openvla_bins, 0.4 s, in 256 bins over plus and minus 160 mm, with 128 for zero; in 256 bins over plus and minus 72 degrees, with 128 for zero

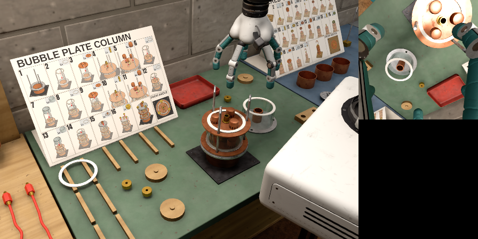R 175 -128 899, 0 80 60, -56 -50 66, 146, tips 0 -81 147, 77 -25 147, 48 65 147, -48 65 146, -77 -25 146. Base. Camera 679, 0 -80 -60

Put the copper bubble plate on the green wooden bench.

93 153 89 128 128 128 235 128 128 128 128 128 128 128 128 128 128 128 128 128 128 128 128 128 128
